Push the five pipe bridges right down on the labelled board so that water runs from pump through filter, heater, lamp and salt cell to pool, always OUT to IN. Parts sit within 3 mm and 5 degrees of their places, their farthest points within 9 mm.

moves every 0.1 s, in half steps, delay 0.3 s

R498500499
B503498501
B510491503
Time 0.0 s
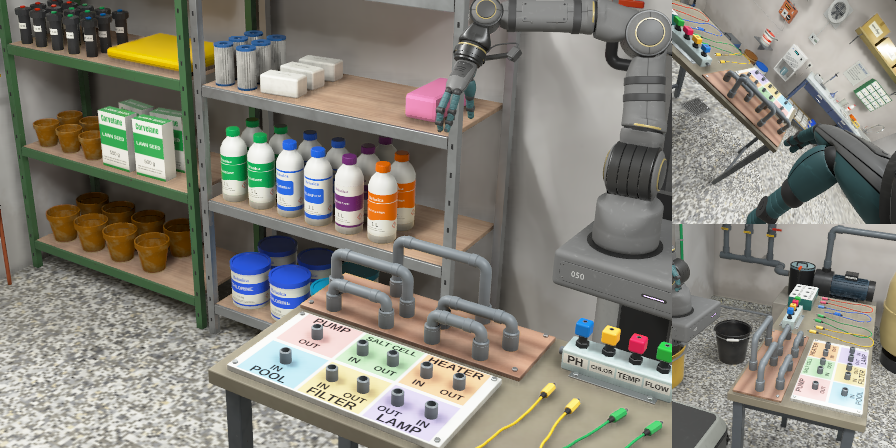C525 R559657717500600500439500420081t513490603i518589604m503590605e649617728

B521482505
B532473507
B540466509
B546461511
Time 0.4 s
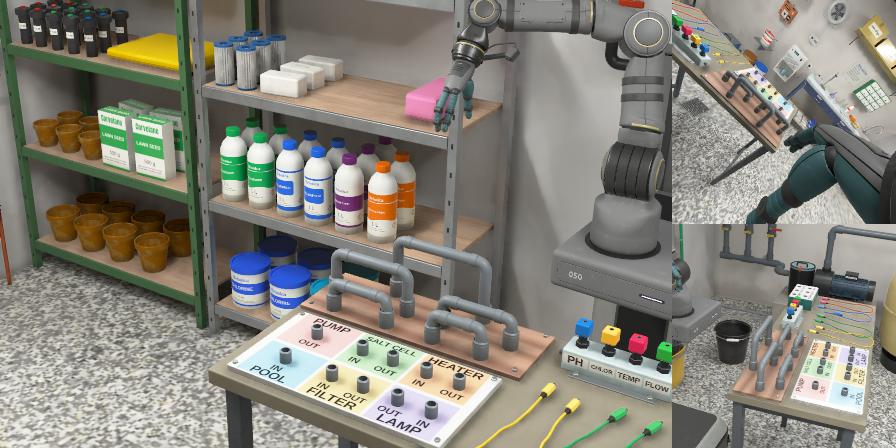C525 R556657716500600500440500420081t513490603i518589604m503590605e647617727

B549459512
R498500499 B550458512
B548460512
B543463511
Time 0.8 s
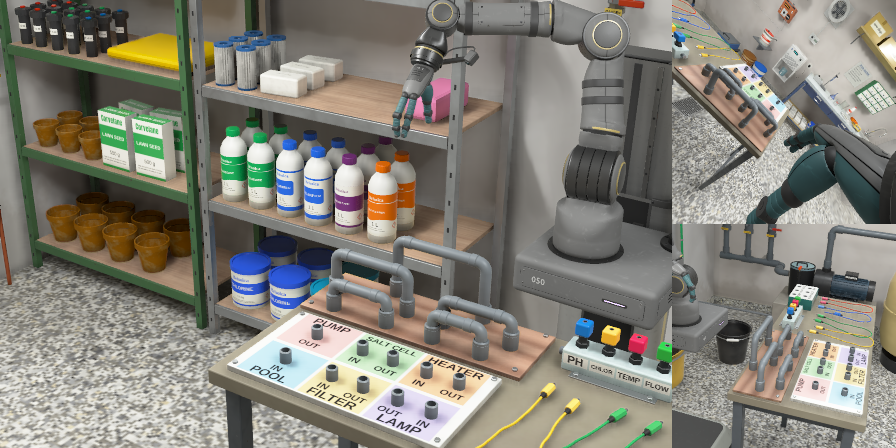C525 R534657708500600500442500419081t513490603i518589604m503590605e627617723

B536469509
B528476507
B518485504
hold
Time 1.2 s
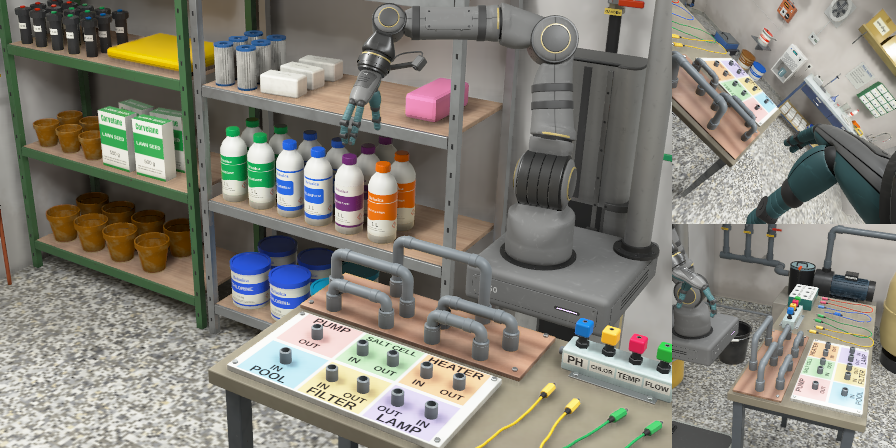C525 R507658698500600500445500417081t513490603i518589604m503590605e597617715

hold
hold
hold
hold
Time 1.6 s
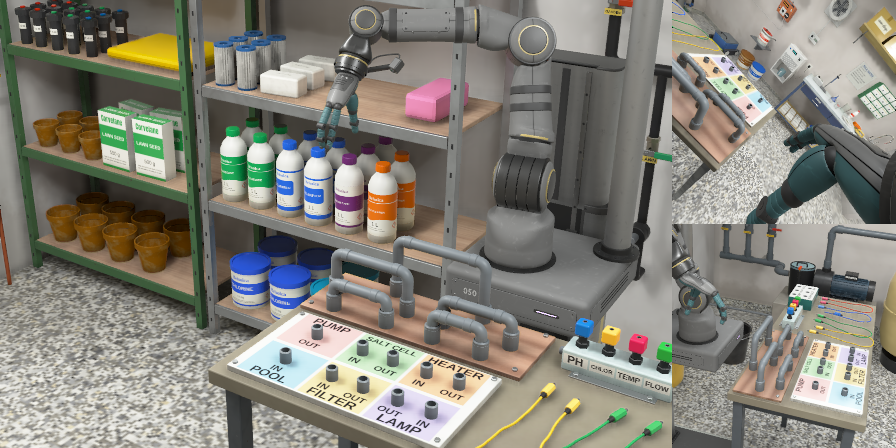C525 R502658695500600500446500416081t513490603i518589604m503590605e591617713

R499508486t500503501i500497501m500497500
R504518470503500499500t500509501i500491501m500491500
R506534443504500498500t500512501i500489501m500488500
R509546422506500497500t500512500i500488500m500488500
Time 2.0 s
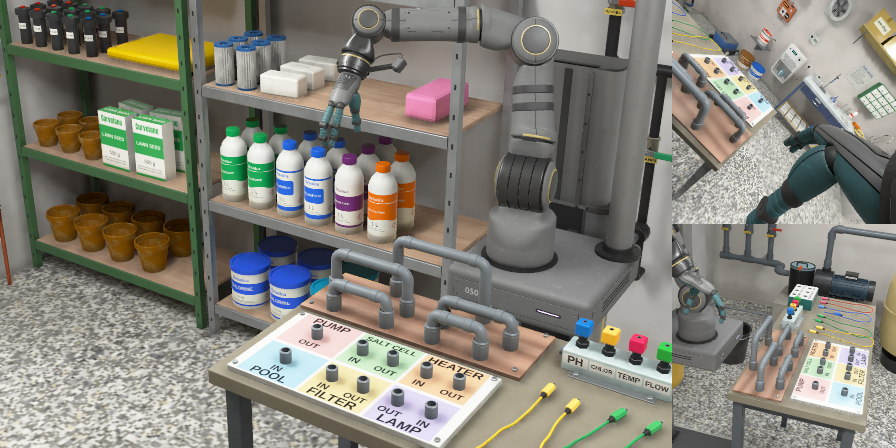C525 R502657695500600500446500416081t513490603i518589604m503590605e591617713

R511558402507500495500t500511500i500490500m500488500
R513564391507500495500t500511500i500489500m500488500
R514568385507500495500t500513500i500489500m500488500
R515568384506500497500t500503500i500499500m500499500
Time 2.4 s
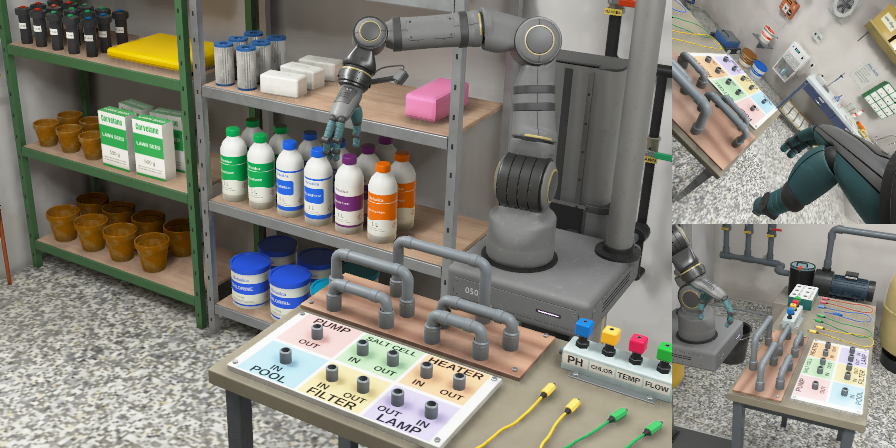C525 R503663687501600502446502416060t513503605i518575606m503576605e592617712

R515570384507500495500t501513498i500493499m500496499
R515570384506500494500t500502500i500496500m500496500
R515572384506500494500t500503500
R514570385507500495500t500506499i500495499m500497500
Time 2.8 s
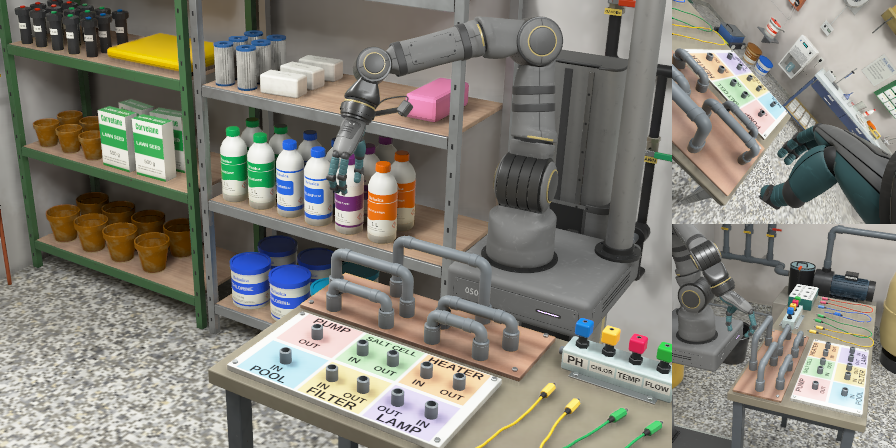C525 R505675667504600507446508417039t513515604i518566606m503566605e590615706

R514570385506500497500t501518495i500488497m500495498
R515568388506500497500t500499500i500501500m500499500
R513562399506500497500i500504501
R511552414m500502501
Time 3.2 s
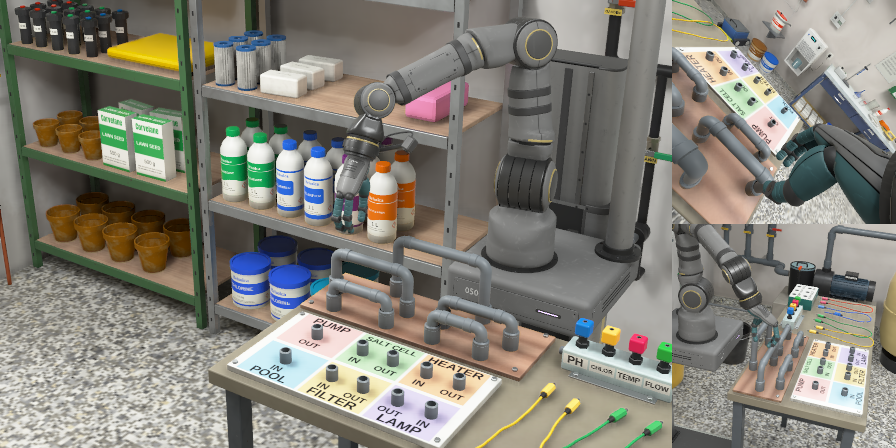C525 R507686649507599511446513417022t513524603i518557604m504560605e585613695

R509538438504500498500
R504524461
R502512480
hold
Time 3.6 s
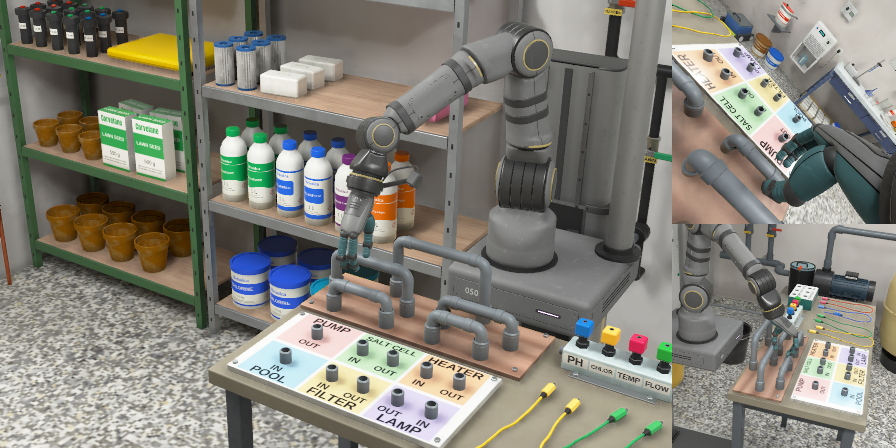C525 R509694635509599514446517417029t513519604i518560605m503561605e581613686

hold
hold
R498512496500502500500
R496524495
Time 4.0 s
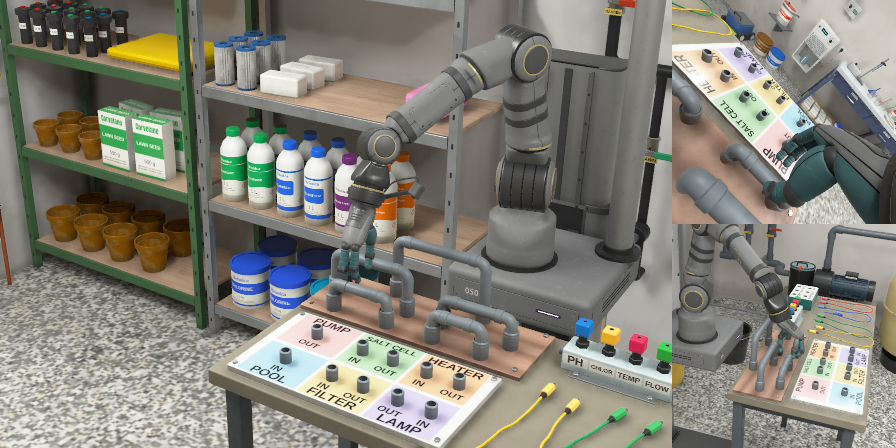C525 R510697632509598515446518418030t513518604i518561605m503561605e580614681

R496538495t500505500i500497500m500499500
R495546497t500502500i500498500m500498500
R497540498t500505500i500495500m500495500
R498530499498500499500t500504500i500495500m500495500
Ri500495500m500495500
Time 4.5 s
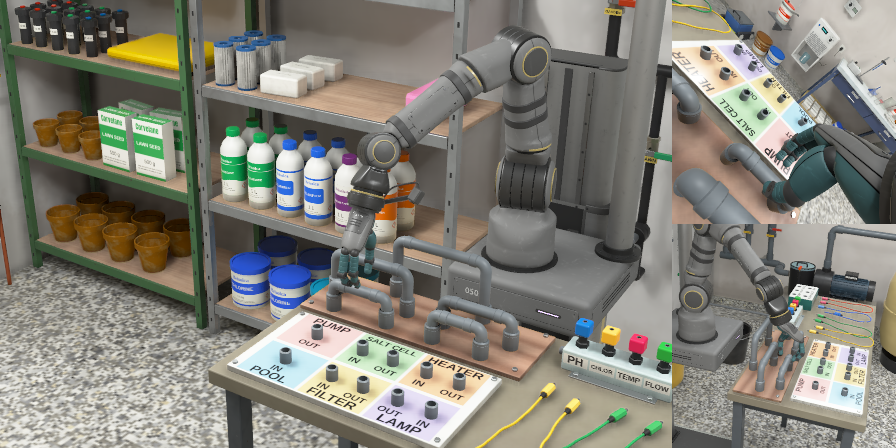C525 R509700631510598515446518418029t513519604i518560605m503561605e579614679

Rt500501500i500495500m500495500
Rt500498500i500495500m500495500
Ri500499500m500495500
Rt500501500i500499500m500499500
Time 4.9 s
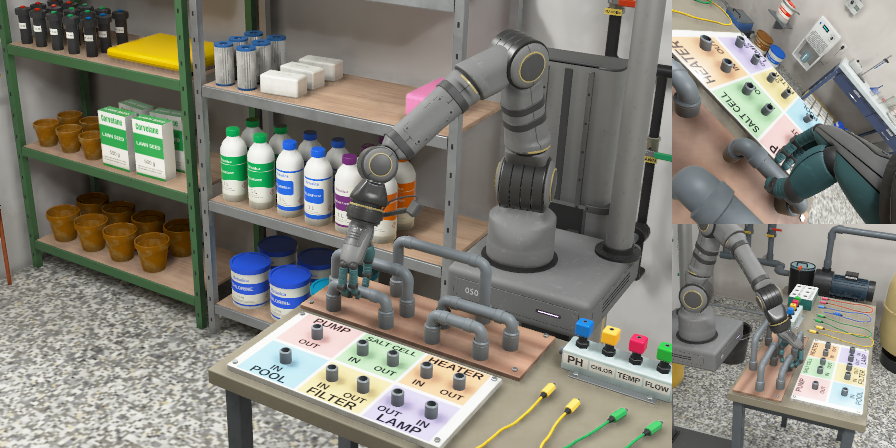C525 R509705631510598514446517418018t513523604i518554605m504555605e578615676

Rt501509498i500496498m500499499
Rt501516496i500491497m500498498
Rt501518495i499489496m500495498
Rm500495498
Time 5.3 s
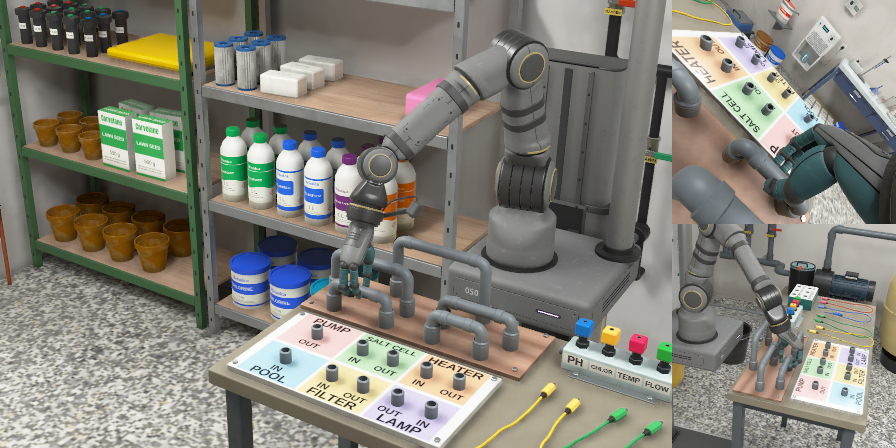C525 R509705631510599514446517418017t513522604i518552606m503551606e578615676

Ri499488496m500494498
R500492500500498500500
R500476500500492500500t502516495
R502462489500482500500
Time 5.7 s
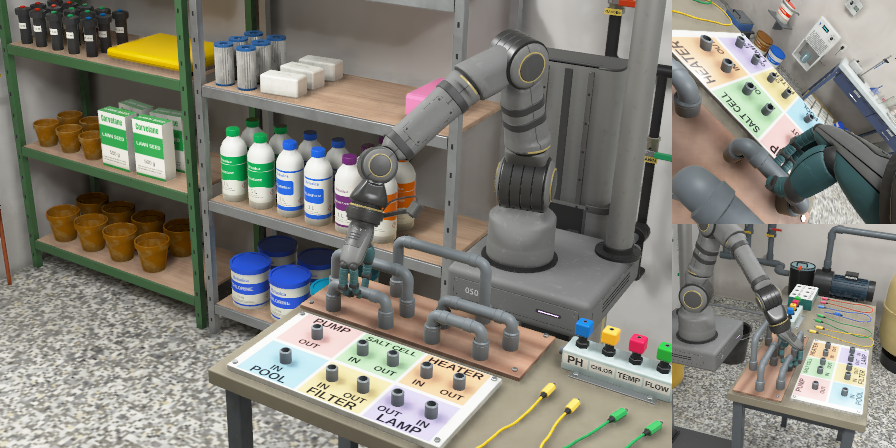C525 R509705631510599514446517418014t513525604i517551605m503552605e578615676

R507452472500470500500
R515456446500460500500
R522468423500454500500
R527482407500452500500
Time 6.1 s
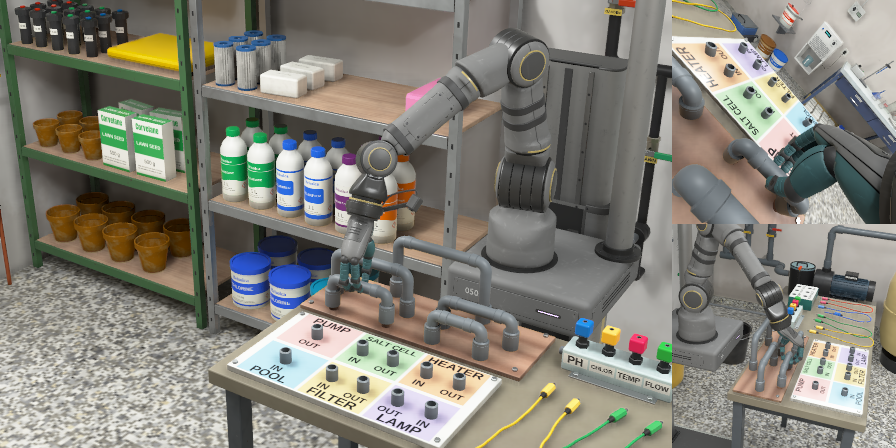C525 R510701630509599515452517414014t513524604i518550605m503551605e578615677

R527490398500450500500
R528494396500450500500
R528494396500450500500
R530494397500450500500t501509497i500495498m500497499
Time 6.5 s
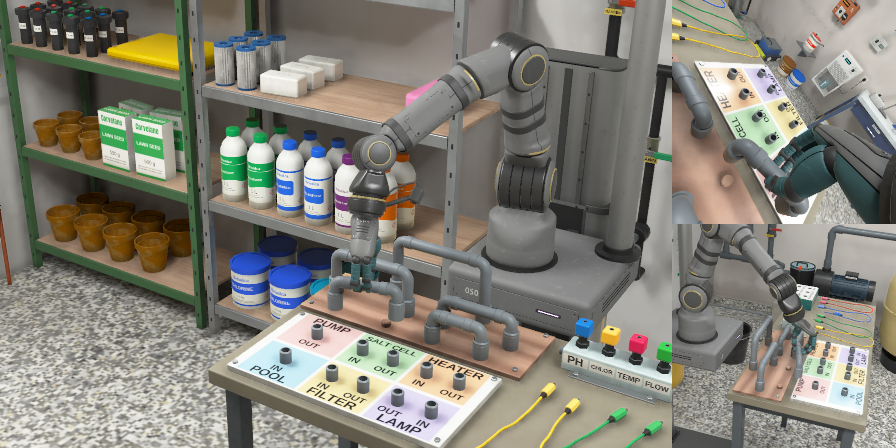C525 R512697618505598517472517406014t513524604i518550605m503551605e577616674

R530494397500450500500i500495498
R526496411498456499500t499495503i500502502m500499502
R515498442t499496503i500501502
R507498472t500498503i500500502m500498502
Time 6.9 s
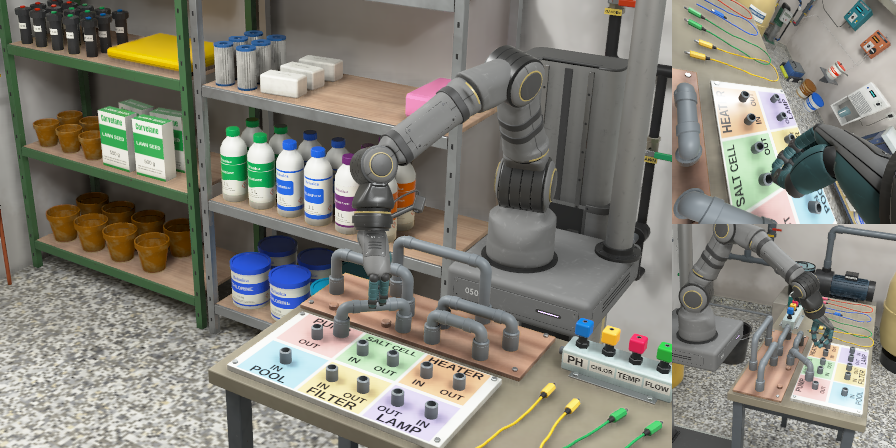C525 R517695600499598518503518402000t513536601i518543603m503545603e573621662

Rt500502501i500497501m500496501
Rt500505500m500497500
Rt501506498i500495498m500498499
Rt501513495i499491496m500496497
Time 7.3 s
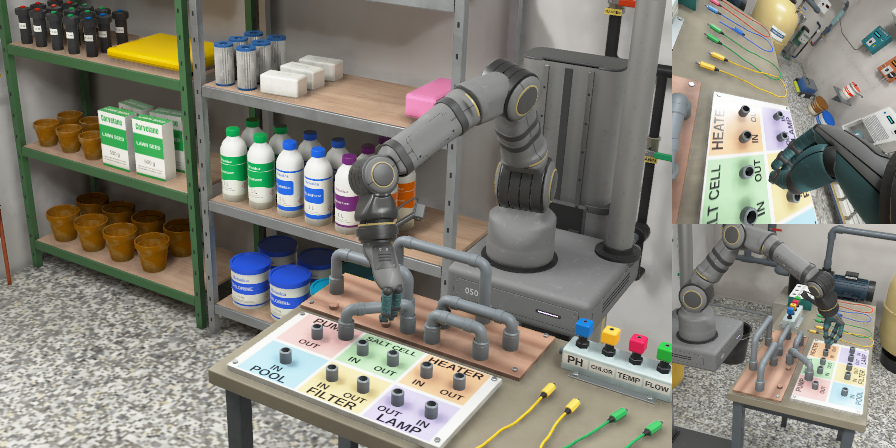C525 R519695592498598517515517403000t513533605i518544606m503544606e571624658

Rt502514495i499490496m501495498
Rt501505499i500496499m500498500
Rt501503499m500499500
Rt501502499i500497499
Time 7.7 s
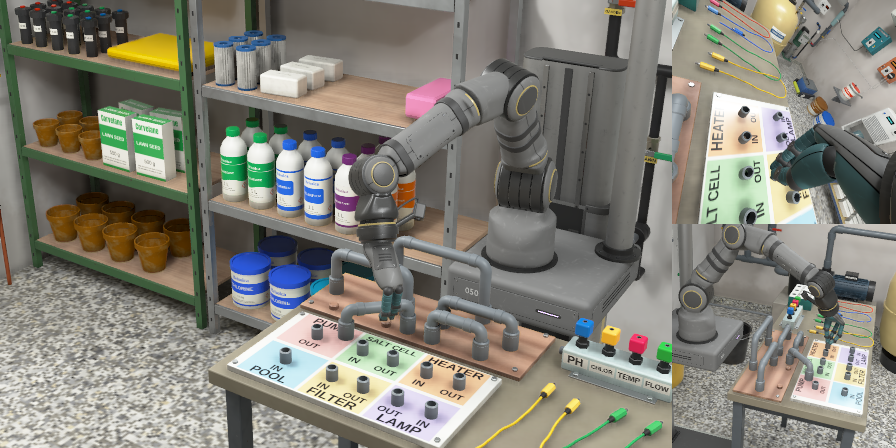C525 R519695592498599517515517403000t512537604i518542605m503541604e571624658

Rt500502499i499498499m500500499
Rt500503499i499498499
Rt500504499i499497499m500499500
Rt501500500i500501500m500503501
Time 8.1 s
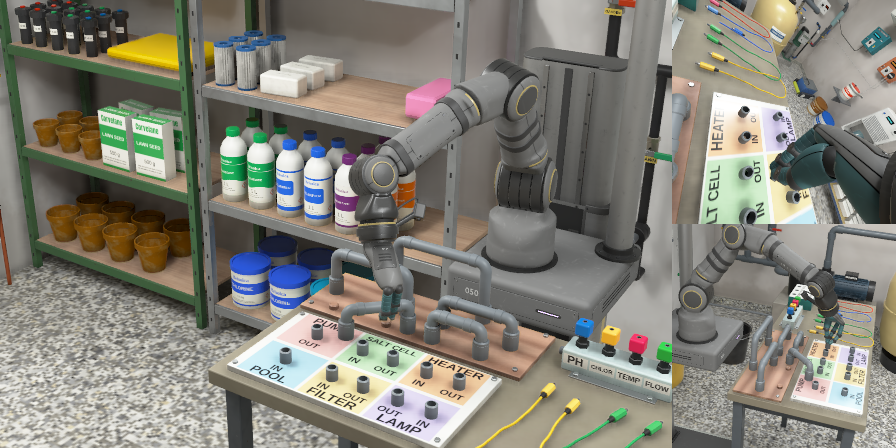C525 R519695592498599517515517403000t512535604i518542606m503541605e571624658

Rt500491500i500510501m500511501
Rt500483500i501515500m500515500
Rt500483500i500516500m500516500
Rt501489500
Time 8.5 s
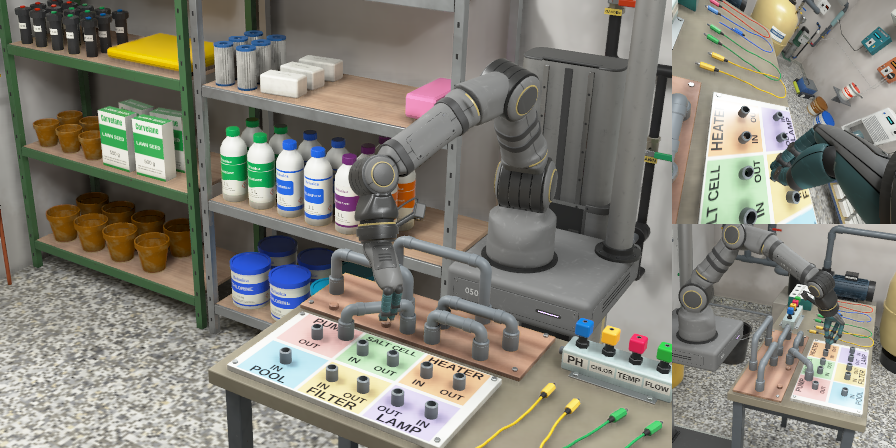C525 R519695592498599517515517403000t512534604i518545606m503545605e571624658

Ri499505499
hold
hold
hold
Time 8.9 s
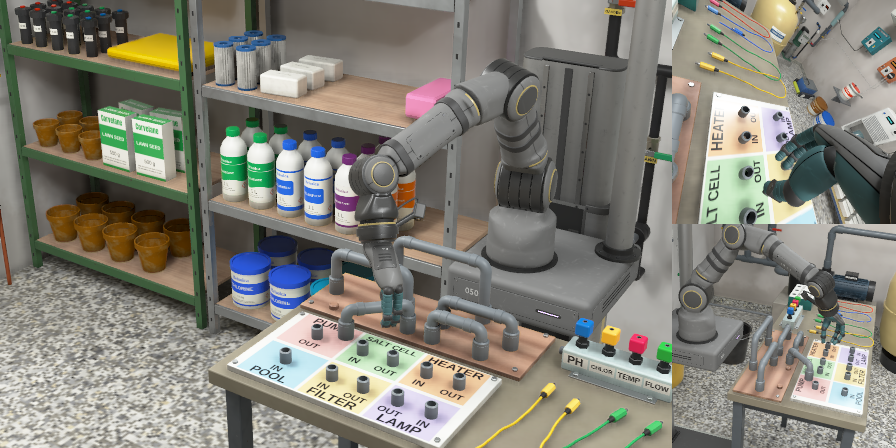C525 R519695592498599517515517403029t513518604i518560606m503560605e571624658

hold
hold
R499500502
R499500513500498500500
R495502532500496500500
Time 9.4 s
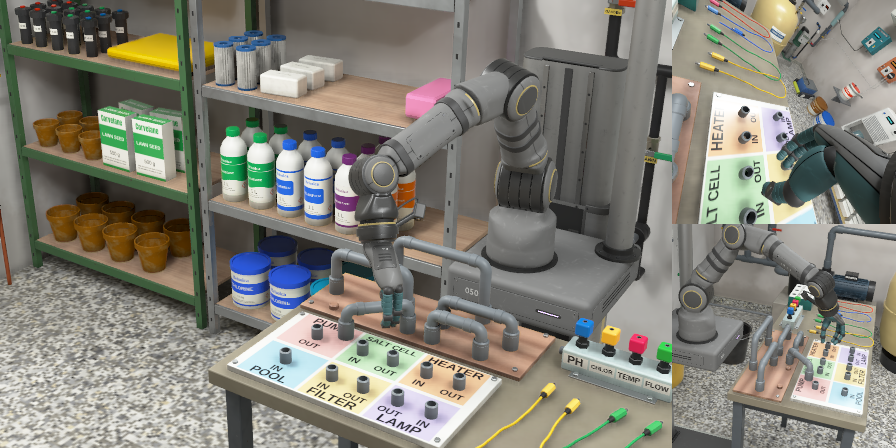C525 R519695592498599517515517403031t513517604i517561605m503561605e571624658

R493504563500492500500
R489506591500490500500
R489506605500488500500
R488506604502488501500
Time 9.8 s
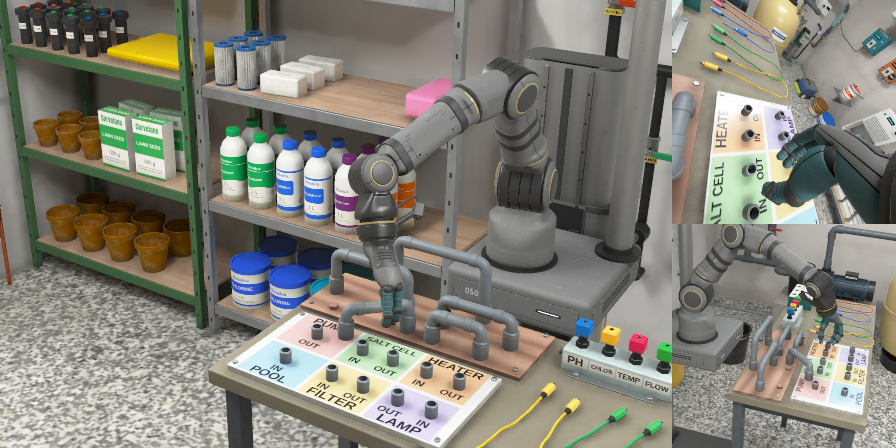C525 R519695595497599517516517403031t513517604i517561605m503561605e572623659

R491506583502490501500
R492504558
R496502530501496498500
R498500515
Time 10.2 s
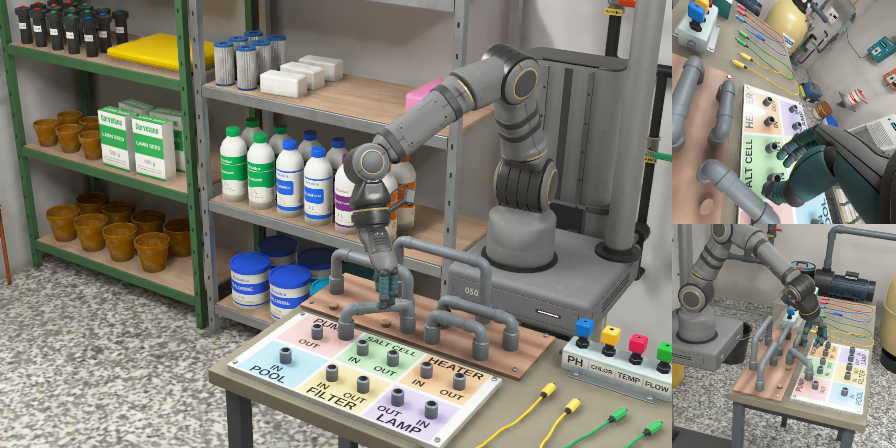C525 R517696612496599517523517404031t513517604i517561605m503561605e573619668

hold
hold
hold
hold
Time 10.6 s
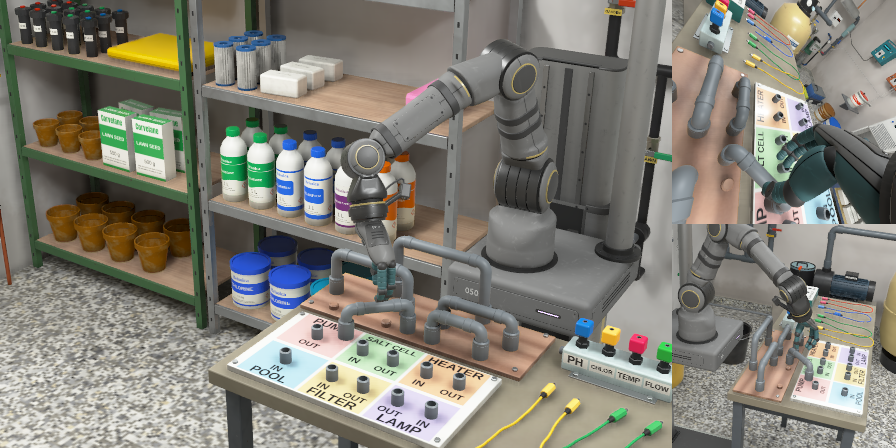C525 R517697616496598517524517405031t513517604i517561605m503561605e573618669

R498510499
R498524499t500502500i500499500m500499500
R500538500t500505499i500498500m500498499
R500544500500502500500t500502500i500499500m500497500
R499538502t500504500i500496500m500495500
R499528502
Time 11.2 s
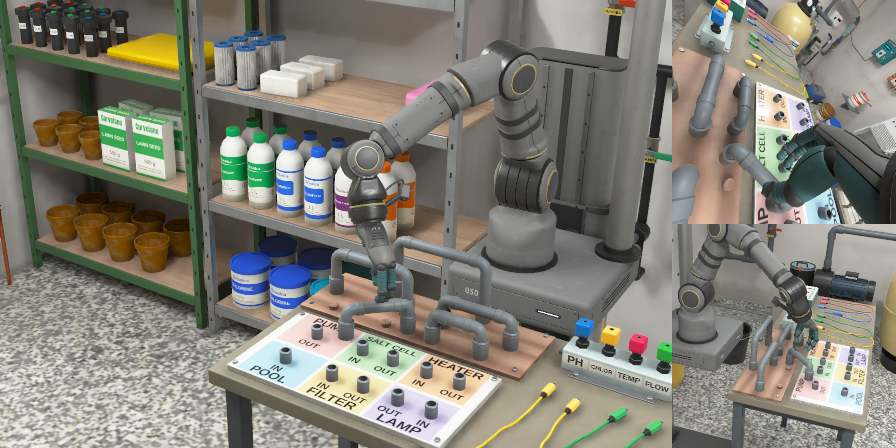C525 R517698616496598517524517405030t513518604i517561605m503561605e572618669

Rt500503500i500496500m500495500
Rt500503500i500496500m500495500
R498502499t499503500i500496500m500495500
Rt499499500i500496500m501500500
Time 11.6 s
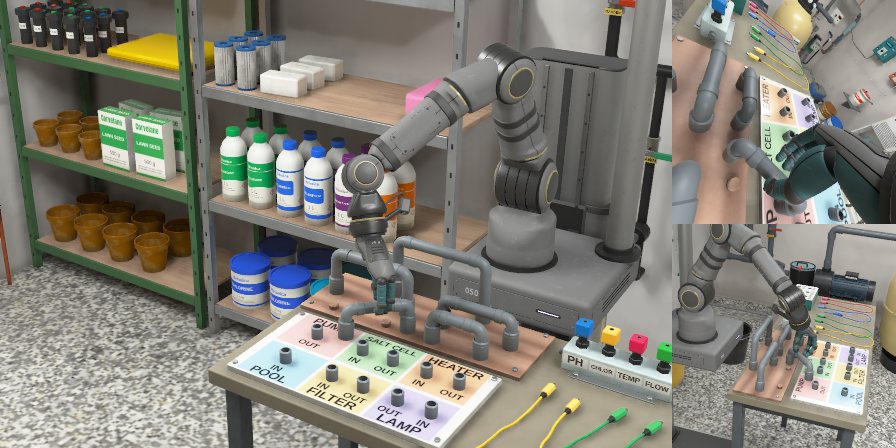C525 R517705616496598517524517404021t513522604i517557605m503555605e571619667

Ri500496500
Rt500501500i500499500m500499499
Rt501509498i500498499m500496499
Rt501516496i500494498m500494498
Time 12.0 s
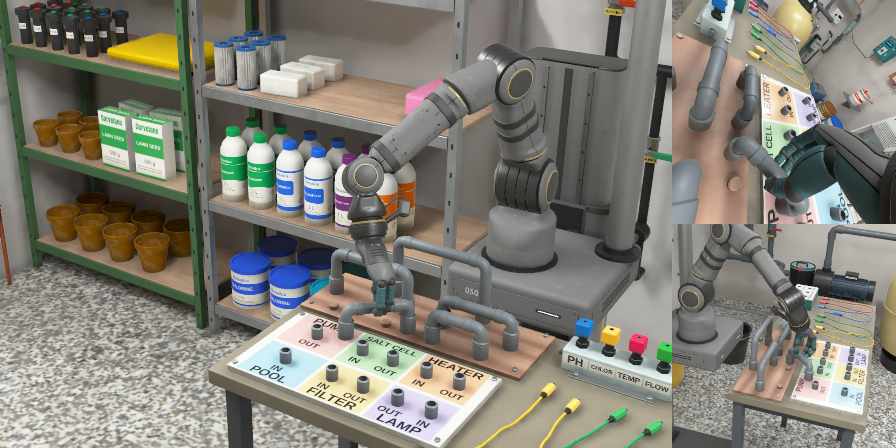C525 R517705616496598517523517404018t513522605i517552605m504553606e571620667

Rt502519494i500490497m500493498
Ri500490496
R500492500m500493497
R500474500t501517495i499490496
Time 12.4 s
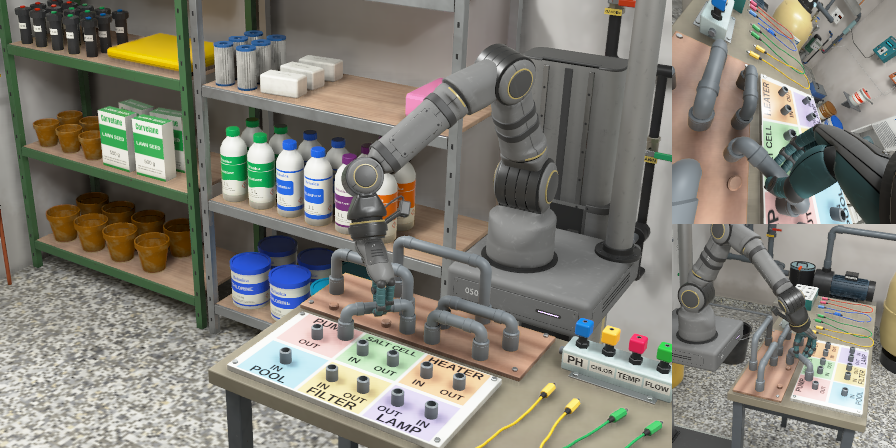C525 R517705616496598517523517404015t513524604i518552605m504552605e571620667

R501454491500498500500
R503438471
R508444442500494500500
R514464409501490498500
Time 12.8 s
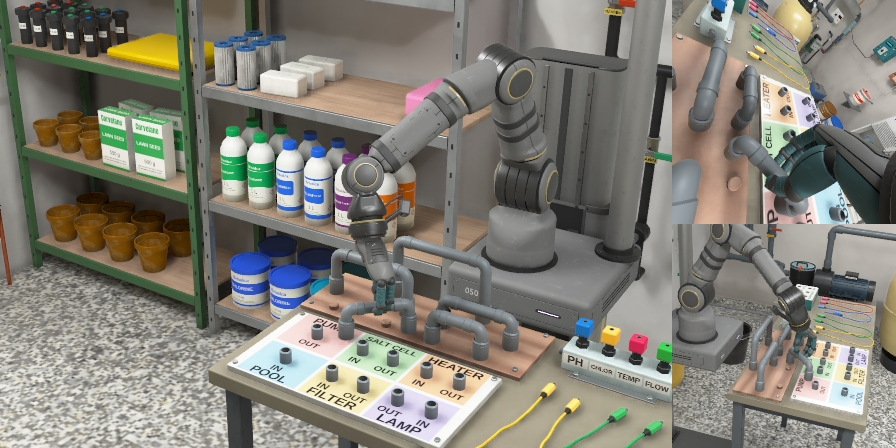C525 R517703616496598517524518404014t513525604i517551605m503551605e572619668

R520488379501486498500
R523504363502484497500
R523510365501486498500
R522512376501486498500
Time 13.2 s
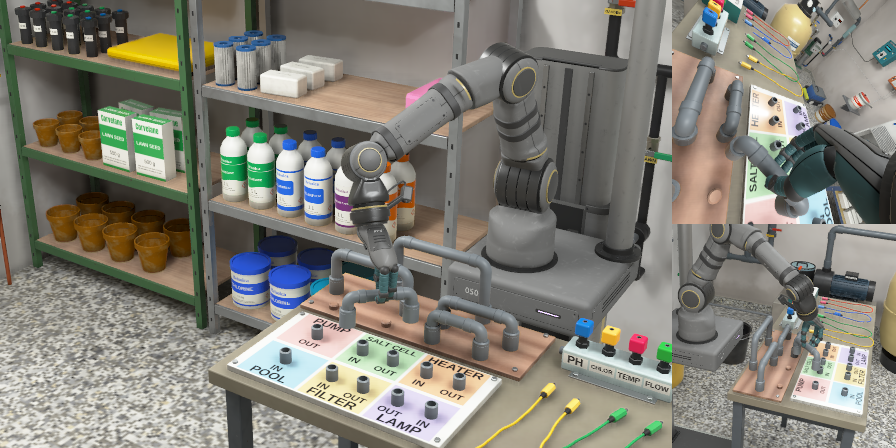C525 R518695609496598517526518405014t513525604i517551605m503551605e572620666

R516510401499490497500
R513506431499492497500
R508502458
hold
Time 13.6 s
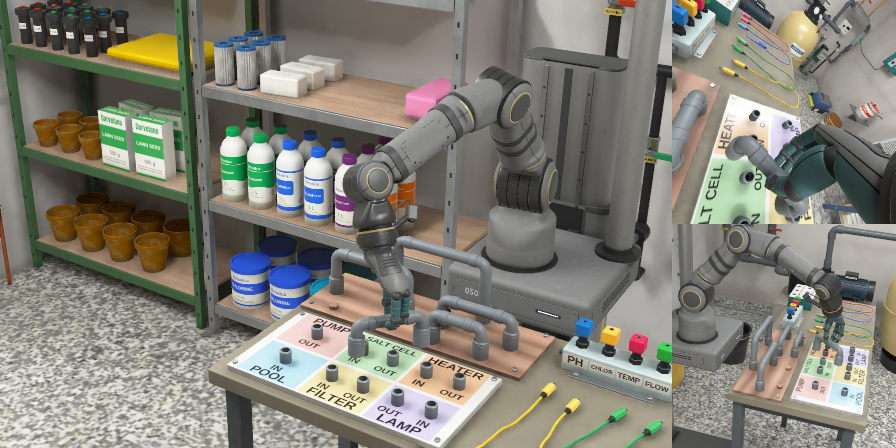C525 R521696588495598518534519408014t513525604i517551605m503551605e568627654

hold
R498500499
hold
hold
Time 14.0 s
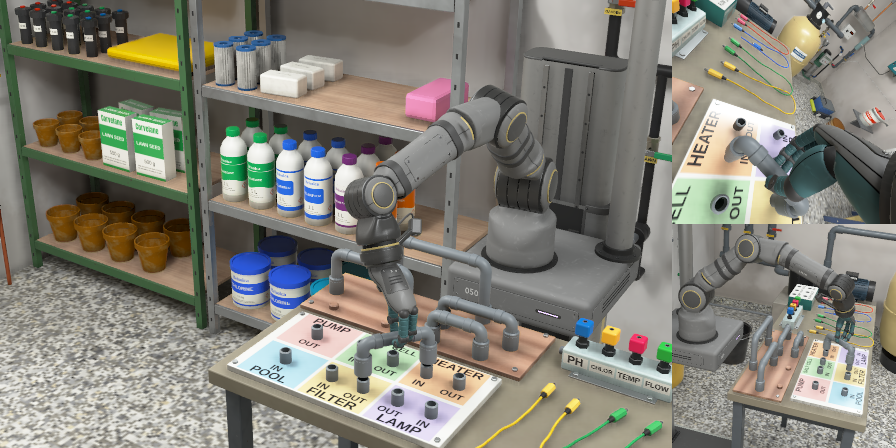C525 R523697579496598518537518409014t513525604i517551605m503551605e566633648

hold
Rt500517494m501493497
R497498501
hold
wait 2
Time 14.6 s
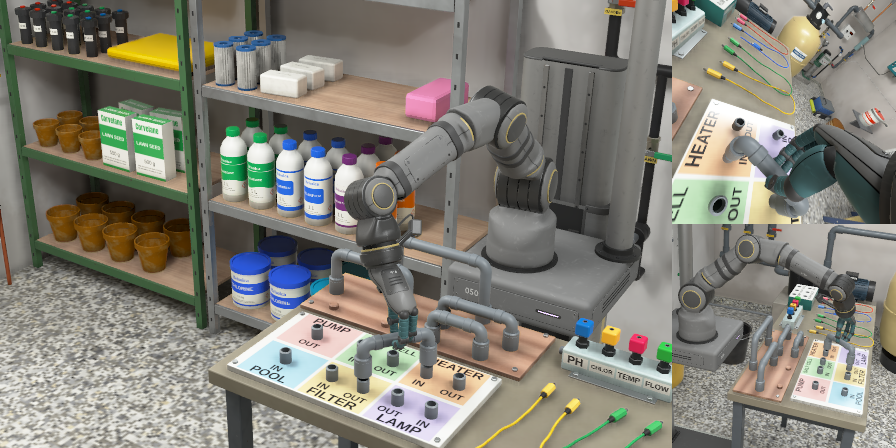C525 R523697579496598518537518409014t513525604i517551605m503551605e565633648

hold
R500500500501496503500
R500504500502494504500e508504491
R502508501502494504500
R502512501
R500514500
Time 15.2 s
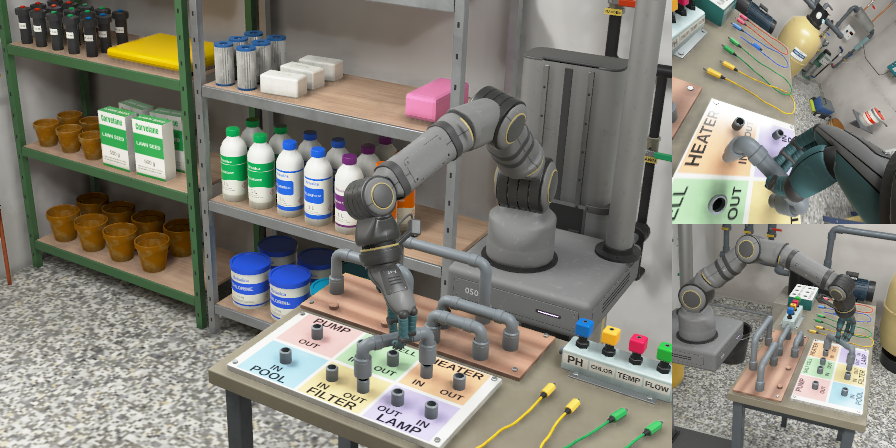C525 R523697579495598518538518409014t513525604i517551605m504551605e566633648

R500514500
R500514500
R500514500
R499516502
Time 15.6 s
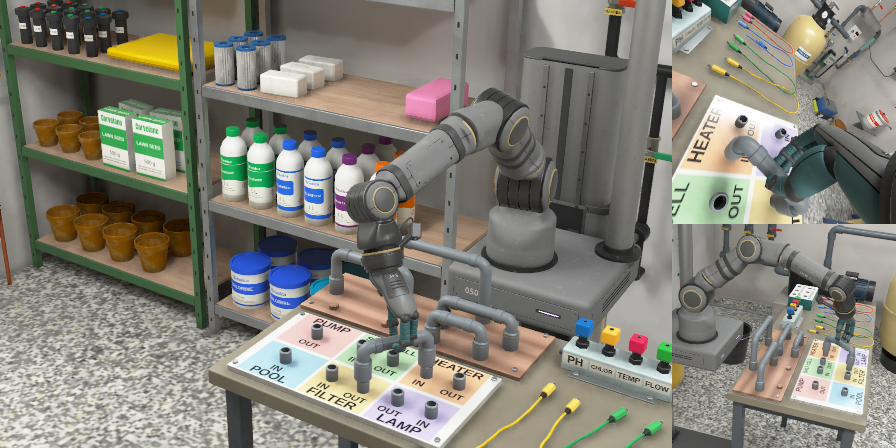C525 R523699579494598519540520410014t513525604i517551605m504551605e566634647

R499518502
R499518502
R499520502502500501500
R499520502
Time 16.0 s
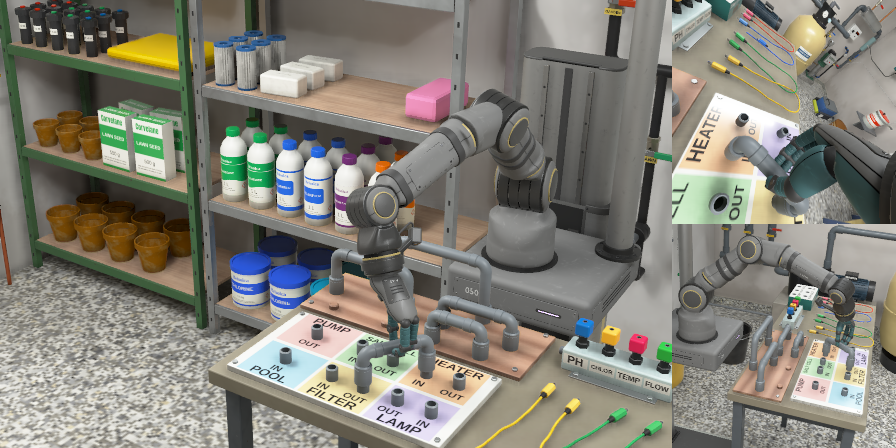C525 R523701579493598519540520410014t513525604i517551605m504551605e566634647

R499520502
R497516501
R497512501
Ri500491497
